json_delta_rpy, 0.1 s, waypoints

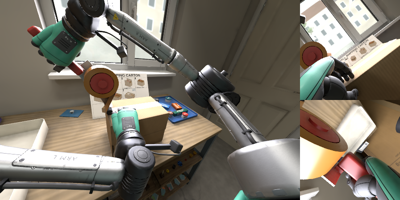R 626 21 385, 91 27 -30, -40 64 -65, 0, tips 23 65 106, 21 68 126, 5 31 79, -9 27 73, -17 26 82. L 472 -154 191, 67 -14 -73, -71 15 -68, 26, tips 15 -26 124, 21 -67 126, 4 -69 126, -12 -68 122, -28 -70 109. Base. Head -31 16. Camera 186 -47 451, 74 -49 -45, -50 -86 12

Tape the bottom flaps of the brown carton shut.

{"right": {"position": {"x": 2.9, "y": 15.7, "z": -8.7}, "rotation": {"roll": 2.8, "pitch": -0.2, "yaw": -0.3}, "thumb": {"thumb_x": 1.7, "thumb_y": 13.4, "thumb_z": -9.8}, "index": {"index_x": -0.7, "index_y": -10.0, "index_z": -2.3}, "middle": {"middle_x": 1.2, "middle_y": -0.4, "middle_z": -5.5}, "ring": {"ring_x": -0.2, "ring_y": 0.4, "ring_z": -5.0}, "little": {"little_x": 4.0, "little_y": -2.4, "little_z": -4.5}}, "left": {"position": {"x": 0.1, "y": -0.8, "z": -5.8}, "rotation": {"roll": 0.4, "pitch": 0.8, "yaw": -0.4}, "grip": 0.12, "thumb": {"thumb_x": 0.1, "thumb_y": 0.1, "thumb_z": 0.0}, "index": {"index_x": -0.1, "index_y": 1.4, "index_z": -0.1}, "middle": {"middle_x": 0.5, "middle_y": 9.5, "middle_z": -2.6}, "ring": {"ring_x": 0.0, "ring_y": -1.3, "ring_z": 0.0}, "little": {"little_x": 0.2, "little_y": -0.3, "little_z": 0.1}}, "base": {"forward": 0.0, "left": 0.3, "turn_left": 0.0}}
